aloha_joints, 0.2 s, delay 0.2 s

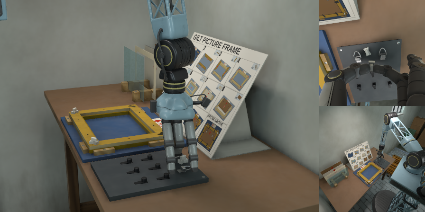R joints 28 65 -9 105 37 13 37, 550 -349 46, 1 0 -100, -26 -97 0, 5, tips 0 -16 158, 30 103 173, 0 12 161, -30 102 173. Torso joints 820. Base. Camera 26 -1308 538, 42 85 -31, 90 -45 0
[0.493, 1.127, -0.152, 1.829, 0.650, 0.231, 0.637, 0.03, 0.000, -0.016, 0.158, 0.030, 0.103, 0.173, 0.000, 0.012, 0.161, -0.030, 0.102, 0.173, 0.820, 0.000, 0.000, 0.000]

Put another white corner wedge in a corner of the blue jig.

[0.349, 1.082, -0.082, 1.916, 0.484, 0.164, 0.454, 0.00, 0.000, -0.002, 0.150, 0.030, 0.098, 0.175, 0.000, -0.010, 0.146, -0.030, 0.096, 0.176, 0.820, 0.000, 0.000, 0.000]
